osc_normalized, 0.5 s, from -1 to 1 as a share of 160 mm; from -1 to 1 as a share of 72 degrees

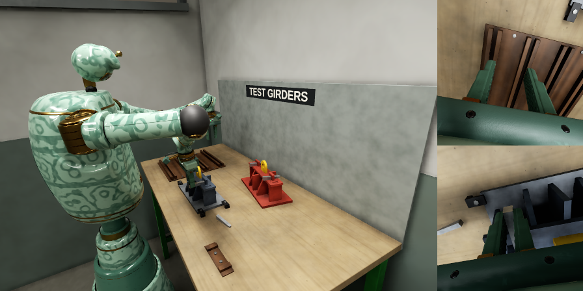R 354 -61 968, 5 1 -100, -16 99 0, 11. L 552 300 1053, 0 0 -100, -99 -15 0, 40. Base. Camera 238 -953 1440, 26 91 -32, 95 -30 -8

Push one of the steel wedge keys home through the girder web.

[0.189, 0.027, 0.005, -0.006, 0.034, 0.001, 1.00, 0.000, 0.000, 0.000, 0.000, 0.000, 0.000, 0.27, 0.000, 0.000, 0.000]
